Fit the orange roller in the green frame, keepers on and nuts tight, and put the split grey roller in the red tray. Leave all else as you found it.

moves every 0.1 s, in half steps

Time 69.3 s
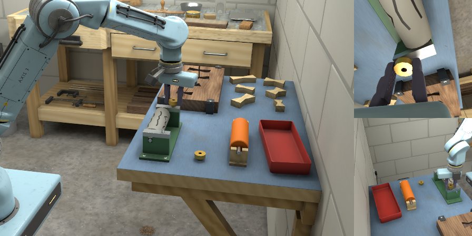C525 R500624539500600499404500527027e432552500

R500498488503396499500
R503498488503398499500
R505498489503398499500
R507498490503400499500
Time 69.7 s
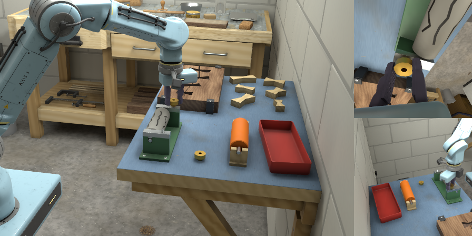C525 R500624537500600499408500461027e433552495

R508498491503398499500
R508498491503402499500
R509498494503400499500
R511498495503402499500
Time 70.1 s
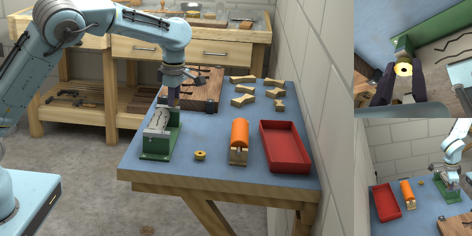C525 R502624535500600499469499405027e436554490

R507498497503436499500
R501498498502476501500
hold
hold
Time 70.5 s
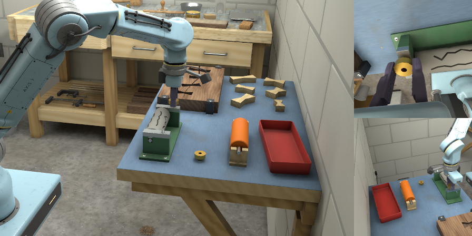C525 R503624535500600499488499401027e438555489

R498498499502502501511
hold
hold
R500500500
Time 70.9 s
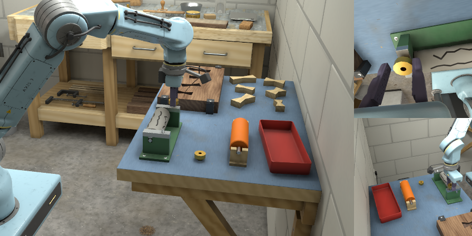C525 R503623535500600500488500401038e438555489

hold
R498500496500514500500
R494500494500532500500
R491500496500560500500
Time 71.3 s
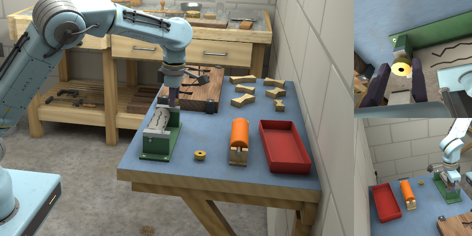C525 R502623534500600500470500404038e437554489

R486500503500588500500
R486500510500600500500
R488500511499604502500
R491500513499604502500
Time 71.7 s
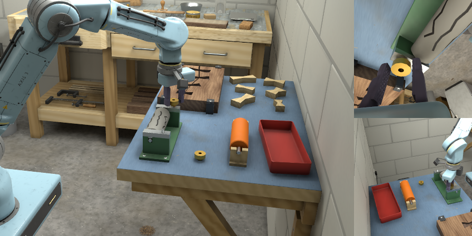C525 R499623536499600500413500451038e433552493

R495500516499602502500
R496500517499602502500
R499500516498604499500
R503500517498604499500
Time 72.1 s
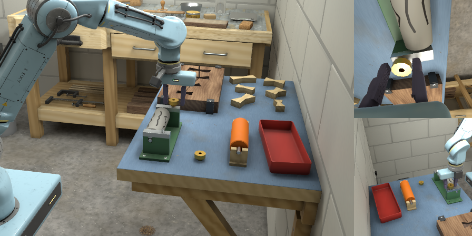C525 R499623539500600500404500526038e431551498

R506500516499604502500
R508500513499604502500
R512500510499604502500
R513500509499606502500
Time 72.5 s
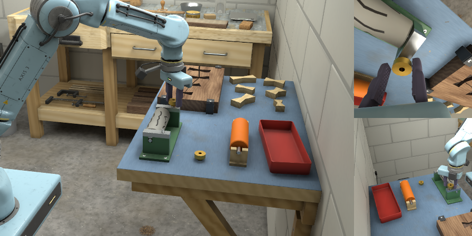C525 R501623542500600500452500588038e431552504

R516502505499608502500
R517500504500608500500
R517500499500606500500
R517500497499610502500
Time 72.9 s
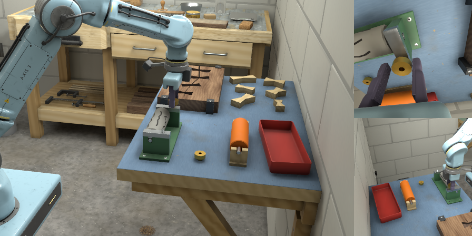C525 R504623542500600500531500595038e432554509

R516500494499610502500
R514502490499608502500
R510502488499608502500
R509500487499610502500
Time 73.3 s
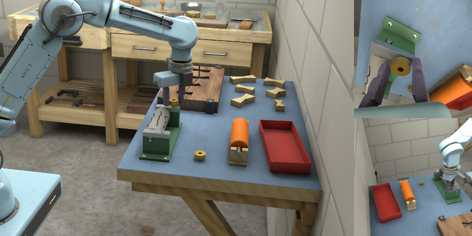C525 R507623540499600500591501542038e432555514

R505500484500608500500
R502500482500610500500
R498500482499610502500
R494500484499608502500
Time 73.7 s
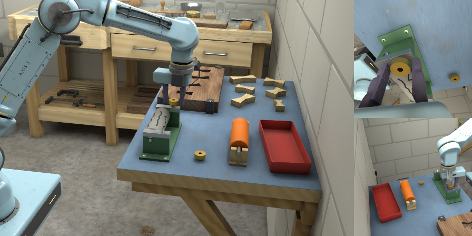C525 R507623537500600500595500470038e430555517

R493502486499606502500
R491500492500588500494
R491500499500544500500
R493500503500510500463
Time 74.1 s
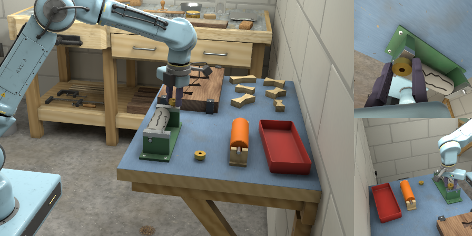C525 R505623535500600500561500421030e427555520

hold
hold
R501500498
hold
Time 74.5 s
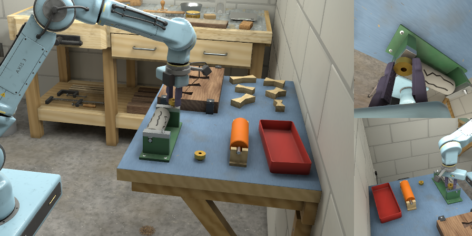C525 R505623536500600500562500421027e427555521

hold
R505500503500454500500
R507500507501406498500
R508500510501388498500
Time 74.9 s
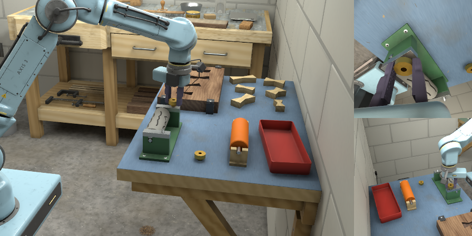C525 R506623537499600500589500455027e428555519

R505500511501388498500
R502500511501386498500
R500500512501388498500
R496500509502388497500
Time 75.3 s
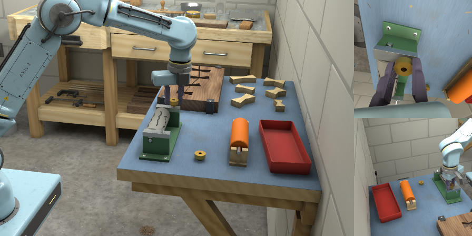C525 R506623539499600499596501527027e431555514

R493498510504388498500
R493498507501386498500
R489498505501388498500
R489498502501390498500
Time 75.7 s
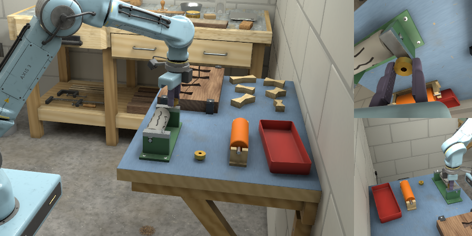C525 R504623542499600499533501594027e432554510

R488498500502388497500
R488498497504392498500
R489498495503392499500
R490498493503392499500
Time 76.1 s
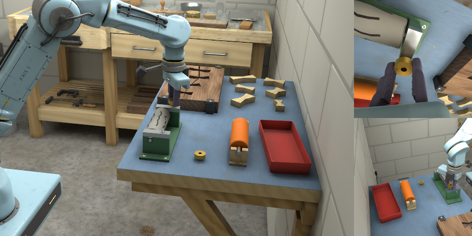C525 R501623541500600499453501588027e432553505

R491498492503396499500
R493498488503394499500
R494498487503394499500
R497498486503392499500
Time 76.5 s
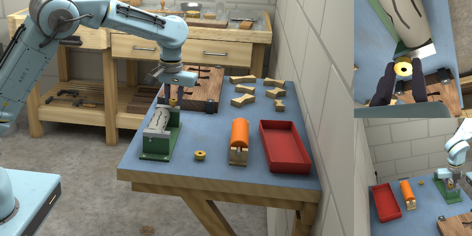C525 R500623539500600499404500528027e432552500

R500498486503394499500
R502498487503396499500
R504498486503396499500
R506498487503400499500
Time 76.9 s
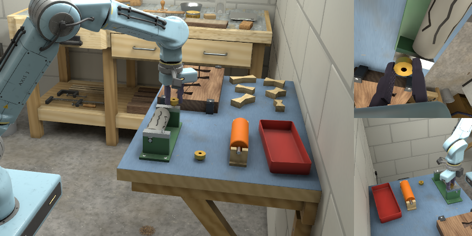C525 R500623537500600500413500451027e433552494

R507500490500398500500
R508498491500412500500
R505496496500450500500
R501494498
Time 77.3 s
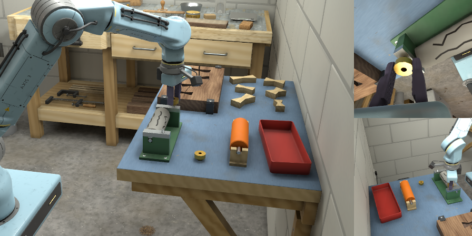C525 R501623536500600500448500415027e436553491

R500490500
R500490500
hold
hold
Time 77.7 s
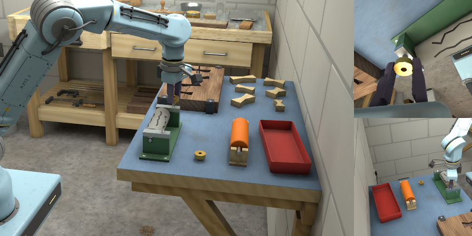C525 R501621535500600500447500415027e435553491

R514496497
R532492495
R562500490502500501500
R584512488
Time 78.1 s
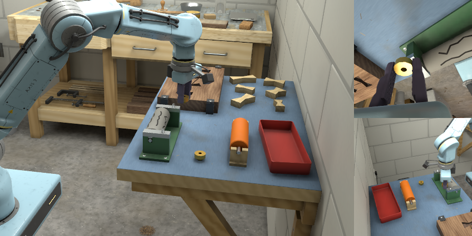C525 R511621534499600500448500415027e440557491

R585534487
R574554489
R550570492
R529578495
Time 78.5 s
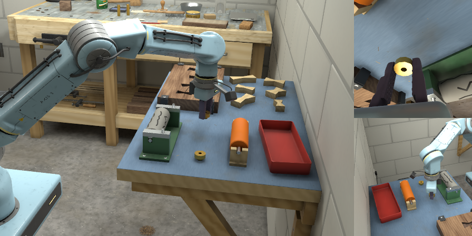C525 R524631532499600500447500415027e453569493

R511562498
R503542499
R500522500
R499510502
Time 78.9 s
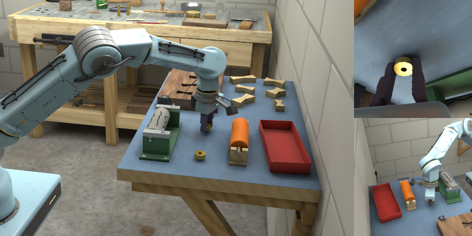C525 R526642531500600500448500415027e456572493

hold
R500500500
hold
hold
R500500500500500500511
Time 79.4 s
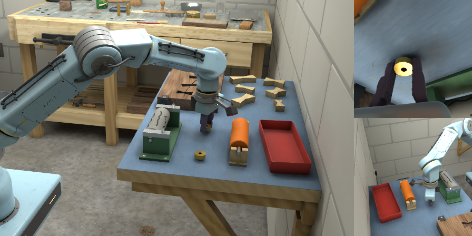C525 R526642531500600500448500415027e457572493

hold
hold
hold
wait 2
R498492496
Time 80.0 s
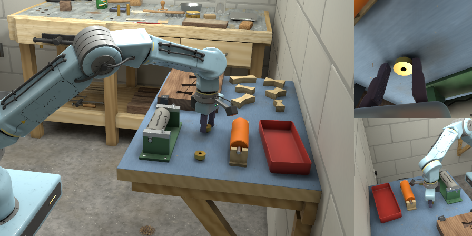C525 R526642531500600500448500415038e457572493

R494484494
R496472495
R498460499
R492444502500496500500
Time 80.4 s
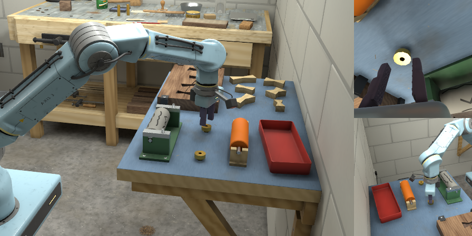C525 R525635531500600500448500415038e455570492

R478432505500488500497
R454426508500476500500
R433434511500468500493
R417456513500460500500
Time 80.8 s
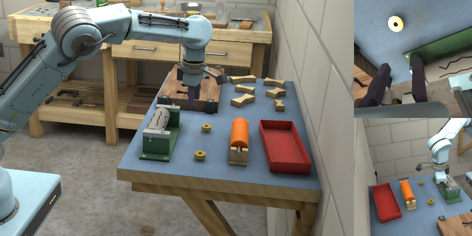C525 R513620533500600500465500406036e446561491

R416484514500460500500
R440500511500470500500
R468504505500484500500
hold
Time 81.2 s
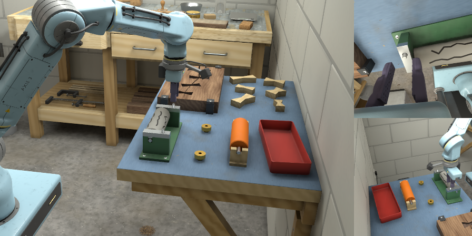C525 R503620535500600500484500401031e437554489

R497500501
R500500500
hold
R500502500
R502514501
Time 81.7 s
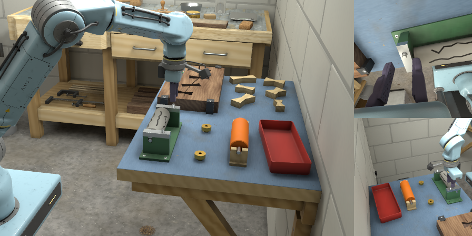C525 R502620535500600500484500401031e436554489

R502526501
R502534501
R500534500
R500528500
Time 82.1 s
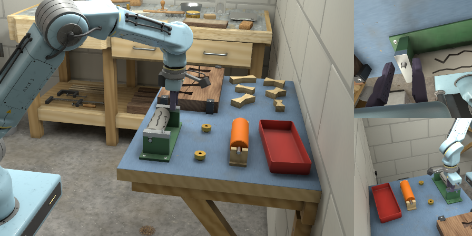C525 R503627535500600500484500401031e438555489

R500516500500500500493
R501506503
R502502508
hold
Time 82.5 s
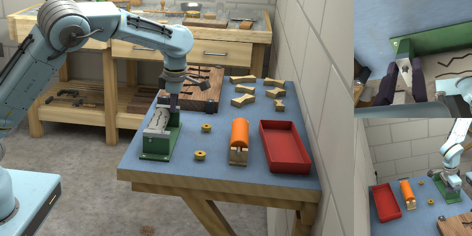C525 R503628536500600500484500401024e439556489

hold
hold
R500500500500500500476
hold
hold
